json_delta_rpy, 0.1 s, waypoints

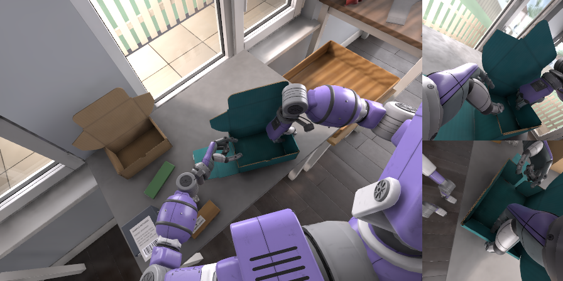R 439 -37 51, -1 -51 -86, 3 86 -51, 14, tips 16 24 123, 16 63 124, 7 44 64, -10 42 57. L 443 156 73, -3 -97 -24, -100 3 1, 29, tips 20 -16 125, 17 -77 126, 6 -44 73, -10 -40 65. Base. Camera 129 220 795, 46 2 -89, -23 -96 -14

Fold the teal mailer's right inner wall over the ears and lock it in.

{"right": {"position": {"x": 0.3, "y": -1.7, "z": 3.3}, "rotation": {"roll": 8.4, "pitch": 0.1, "yaw": 0.3}, "grip": 0.00, "thumb": {"thumb_x": 1.2, "thumb_y": 19.4, "thumb_z": -4.0}, "index": {"index_x": 2.1, "index_y": -12.4, "index_z": -3.1}, "middle": {"middle_x": 0.0, "middle_y": 0.9, "middle_z": -0.9}, "ring": {"ring_x": -1.0, "ring_y": 1.2, "ring_z": -1.1}}, "left": {"position": {"x": -0.3, "y": 0.9, "z": -6.6}, "rotation": {"roll": 0.3, "pitch": 0.7, "yaw": 0.2}, "grip": 0.35, "thumb": {"thumb_x": -4.7, "thumb_y": 2.8, "thumb_z": -0.3}, "index": {"index_x": -2.6, "index_y": -3.7, "index_z": -0.4}, "middle": {"middle_x": 0.0, "middle_y": -0.1, "middle_z": -1.5}, "ring": {"ring_x": 0.0, "ring_y": 0.0, "ring_z": -0.4}}, "base": {"forward": 0.0, "left": -0.2, "turn_left": 0.0}}
